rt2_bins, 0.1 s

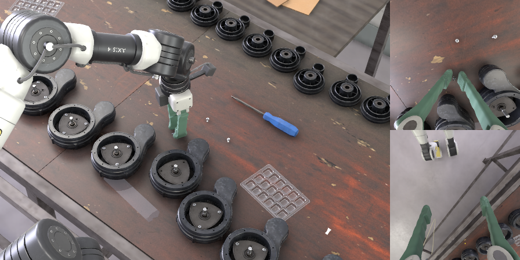R 424 85 195, 0 0 -100, 0 100 0, 124. L 620 682 19, 5 1 -100, 27 -96 0, 15. Camera 503 -343 1241, 10 64 -77, 99 -12 3

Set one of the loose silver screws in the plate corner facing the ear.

0 128 128 128 128 128 128 0 128 128 127 128 128 128 224
